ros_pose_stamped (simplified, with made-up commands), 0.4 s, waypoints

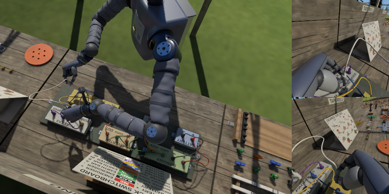R 532 31 186, 36 62 -69, 87 -49 1, 2, tips 16 35 124, 16 58 126, 6 45 62, -10 43 56, -22 42 50. L 574 184 175, 29 -61 -74, -94 -33 -10, 2, tips 17 -35 124, 16 -58 125, 6 -45 63, -10 -43 56, -22 -42 51. Base. Camera 378 626 1081, -23 -37 -90, -93 36 9
right_pose: {position: {x: 0.5315, y: 0.0306, z: 0.1864}, orientation: {x: -0.793, y: -0.465, z: -0.343, w: 0.192}}
right_gripper: {position: 0.0021}
right_thumb: {thumb_x: 0.0155, thumb_y: 0.0346, thumb_z: 0.1242}
right_index: {index_x: 0.0159, index_y: 0.0584, index_z: 0.1258}
right_middle: {middle_x: 0.0064, middle_y: 0.0451, middle_z: 0.0623}
right_ring: {ring_x: -0.0097, ring_y: 0.0427, ring_z: 0.0559}
right_little: {little_x: -0.0221, little_y: 0.0420, little_z: 0.0504}
left_pose: {position: {x: 0.5740, y: 0.1839, z: 0.1750}, orientation: {x: 0.751, y: -0.551, z: 0.321, w: 0.171}}
left_gripper: {position: 0.0017}
left_thumb: {thumb_x: 0.0170, thumb_y: -0.0347, thumb_z: 0.1243}
left_index: {index_x: 0.0159, index_y: -0.0579, index_z: 0.1252}
left_middle: {middle_x: 0.0065, middle_y: -0.0450, middle_z: 0.0628}
left_ring: {ring_x: -0.0100, ring_y: -0.0428, ring_z: 0.0560}
left_little: {little_x: -0.0220, little_y: -0.0415, little_z: 0.0508}
base: {forward: 0.0000, left: 0.0000, turn_left: 0.000}

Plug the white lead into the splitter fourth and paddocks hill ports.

right_pose: {position: {x: 0.5327, y: 0.0573, z: 0.1137}, orientation: {x: -0.831, y: -0.391, z: -0.363, w: 0.156}}
right_gripper: {position: 0.0000}
right_thumb: {thumb_x: 0.0181, thumb_y: 0.0523, thumb_z: 0.1179}
right_index: {index_x: 0.0190, index_y: 0.0394, index_z: 0.1181}
right_middle: {middle_x: 0.0064, middle_y: 0.0452, middle_z: 0.0623}
right_ring: {ring_x: -0.0098, ring_y: 0.0425, ring_z: 0.0561}
right_little: {little_x: -0.0218, little_y: 0.0421, little_z: 0.0503}
left_pose: {position: {x: 0.5826, y: 0.2188, z: 0.1177}, orientation: {x: 0.754, y: -0.555, z: 0.310, w: 0.164}}
left_gripper: {position: 0.0000}
left_thumb: {thumb_x: 0.0178, thumb_y: -0.0576, thumb_z: 0.1154}
left_index: {index_x: 0.0197, index_y: -0.0360, index_z: 0.1153}
left_middle: {middle_x: 0.0065, middle_y: -0.0450, middle_z: 0.0627}
left_ring: {ring_x: -0.0102, ring_y: -0.0430, ring_z: 0.0559}
left_little: {little_x: -0.0217, little_y: -0.0415, little_z: 0.0507}
base: {forward: 0.0001, left: 0.0000, turn_left: 0.000}
